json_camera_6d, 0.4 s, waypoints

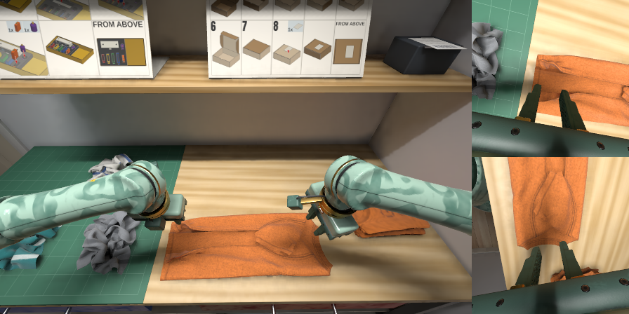R 200 168 503, 0 60 80, -26 -77 58, 30. L -171 165 523, 0 54 84, 100 0 0, 30. Base. Head 0 43. Camera 1407, 0 -73 -68
{"right": {"position": [0.200, 0.168, 0.503], "rotation": [-0.967, 0.203, -0.156, -0.256, -0.770, 0.585], "gripper": 0.030}, "left": {"position": [-0.171, 0.165, 0.523], "rotation": [0.001, -0.841, 0.541, 1.000, 0.001, 0.000], "gripper": 0.030}, "base": [0.000, 0.000, 0.000], "head": [0.001, 0.750]}

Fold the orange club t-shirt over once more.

{"right": {"position": [0.193, 0.152, 0.558], "rotation": [-0.746, 0.492, -0.448, -0.665, -0.566, 0.487], "gripper": 0.030}, "left": {"position": [-0.063, 0.205, 0.502], "rotation": [0.000, -0.779, 0.627, 1.000, 0.002, 0.003], "gripper": 0.030}, "base": [0.000, 0.000, 0.000], "head": [0.002, 0.751]}
